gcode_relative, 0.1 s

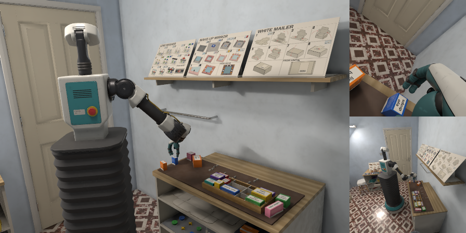R 392 -427 82, 0 0 -100, 81 59 0, 48, tips 15 15 124, 24 78 126, 7 78 126, -10 40 66, -22 39 59. Base. Camera -1237 -343 699, 98 -6 -21, -7 -100 -6

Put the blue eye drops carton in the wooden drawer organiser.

G91 G1 X0.2 Y-0.1 Z-1.7 A0.0 B0.0 C0.0 S47.5
